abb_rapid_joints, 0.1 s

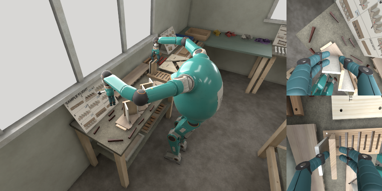R joints 79 71 -62 81 90 -89 -153, 540 -370 181, 0 -1 -100, -100 0 0, 24, tips 0 -21 146, 12 20 147, -12 20 146. L joints 77 91 -59 88 -81 92 -20, 466 474 252, -1 1 -100, 80 -60 -1, 22, tips 0 20 145, 12 -19 146, -12 -19 146. Torso joints 464. Base. Camera -186 1093 1064, 39 -65 -65, -86 -51 -1
T_ROB_R: MoveAbsJ [79.4,70.9,-61.7,80.7,89.6,-89.1,-152.8], vmax, fine, tool0;
T_ROB_R: g_MoveTo 23.6;
T_ROB_R: Set_thumb [0.0,-20.8,145.8];
T_ROB_R: Set_index [11.5,19.9,146.6];
T_ROB_R: Set_middle [-11.5,20.0,146.3];
T_ROB_L: MoveAbsJ [77.3,91.0,-58.7,87.8,-81.3,92.4,-19.8], vmax, fine, tool0;
T_ROB_L: g_MoveTo 21.9;
T_ROB_L: Set_thumb [0.0,20.2,145.3];
T_ROB_L: Set_index [11.5,-18.9,146.2];
T_ROB_L: Set_middle [-11.5,-18.9,146.2];
Set_torso [463.9];
Set_base [0.0,0.0,0.0];

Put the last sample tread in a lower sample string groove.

T_ROB_R: MoveAbsJ [79.4,70.8,-61.7,80.5,89.6,-89.1,-152.9], vmax, fine, tool0;
T_ROB_R: g_MoveTo 22.0;
T_ROB_R: Set_thumb [0.0,-17.7,145.9];
T_ROB_R: Set_index [11.5,17.4,146.6];
T_ROB_R: Set_middle [-11.5,18.0,146.3];
T_ROB_L: g_MoveTo 22.5;
T_ROB_L: Set_thumb [0.0,20.4,145.4];
T_ROB_L: Set_index [11.5,-19.2,146.3];
T_ROB_L: Set_middle [-11.5,-19.2,146.3];
